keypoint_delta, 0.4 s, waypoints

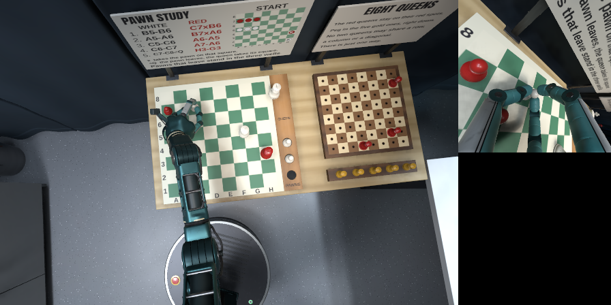R -119 978 272, 27 56 78, 91 -41 -2, 12, tips 0 -14 152, 12 7 152, -13 8 152. Base. Camera 1015, 0 99 12, 100 0 0

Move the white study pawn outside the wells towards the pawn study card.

R500502500496502500504498500t500499500i501500500m499501500
